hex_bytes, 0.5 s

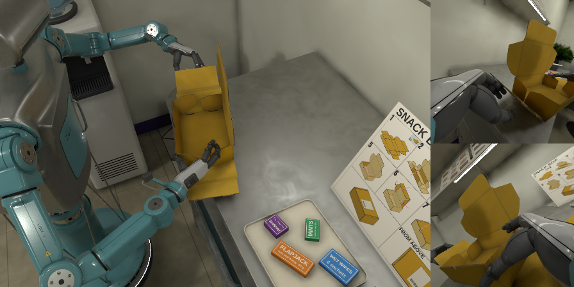R -133 871 788, -4 16 99, 96 -25 8, 96, tips 15 -21 119, 21 105 125, 4 108 125. L -166 864 1129, 8 61 -78, -98 18 5, 40, tips 15 -19 124, 21 -75 126, 4 -74 126. Base. Camera 1788, -6 73 68, 100 8 0

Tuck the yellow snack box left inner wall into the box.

80080080080080080000D7FD8168088008008008117ED80A8F07C37F96F06EAC4C9568008008007FF7FF7F3800800800800800800
